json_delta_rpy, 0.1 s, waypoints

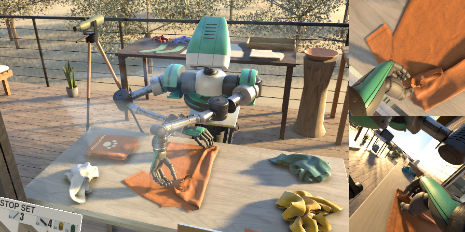R 301 34 832, 2 50 -86, 0 86 50, 26, tips 15 26 125, 21 67 125, 4 68 126, -12 68 122, -28 70 109. L 648 -43 849, 34 70 -63, 0 67 74, 26, tips 15 -26 124, 21 -67 125, 4 -68 125, -13 -68 122, -28 -70 109. Base. Camera 1736 356 1733, -85 -29 -45, -31 95 -4

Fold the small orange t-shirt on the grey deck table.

{"right": {"position": {"x": 0.3, "y": -1.3, "z": 0.3}, "rotation": {"roll": -1.0, "pitch": 0.0, "yaw": 0.0}, "grip": 0.28, "thumb": {"thumb_x": 0.0, "thumb_y": -0.5, "thumb_z": 0.2}, "index": {"index_x": -0.5, "index_y": 0.4, "index_z": 0.5}, "middle": {"middle_x": 0.0, "middle_y": -0.1, "middle_z": 0.0}, "ring": {"ring_x": 0.0, "ring_y": 0.1, "ring_z": 0.0}, "little": {"little_x": 0.2, "little_y": -0.2, "little_z": -0.1}}, "left": {"position": {"x": -2.5, "y": 7.6, "z": 4.0}, "rotation": {"roll": -5.5, "pitch": 1.5, "yaw": 0.3}, "grip": 0.28, "thumb": {"thumb_x": -0.1, "thumb_y": 1.3, "thumb_z": -0.1}, "index": {"index_x": 0.1, "index_y": -0.4, "index_z": 0.0}, "middle": {"middle_x": 0.4, "middle_y": -0.1, "middle_z": 0.0}, "ring": {"ring_x": 0.0, "ring_y": -0.1, "ring_z": 0.0}, "little": {"little_x": 0.1, "little_y": 0.2, "little_z": -0.1}}, "base": {"forward": 0.0, "left": -0.2, "turn_left": 0.0}}
